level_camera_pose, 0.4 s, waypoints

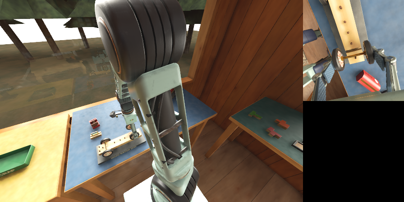R -123 564 372, 1 100 0, -46 1 89, 93. Base. Camera 676, 0 65 76, 100 0 0
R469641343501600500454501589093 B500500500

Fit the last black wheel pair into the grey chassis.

R469651343501600501454500589082
